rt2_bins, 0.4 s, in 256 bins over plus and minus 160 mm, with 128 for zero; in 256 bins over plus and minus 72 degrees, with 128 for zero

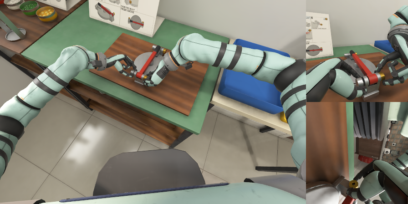R 470 -14 66, 47 57 -67, -84 51 -17, 11, tips 13 23 105, 13 55 105, 6 38 52. L 504 42 66, -36 -64 -68, -85 52 -4, 11, tips 13 -23 104, 13 -56 106, 5 -38 53. Base. Head -5 54. Camera 153 -6 503, 43 -5 -90, -8 -100 2

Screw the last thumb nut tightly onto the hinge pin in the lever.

0 127 128 126 78 62 145 213 128 127 128 128 128 128 128 128 128 130 127 127 171 189 142 214 127 129 128 128 128 128 128 129 132 128 128 128 128 128
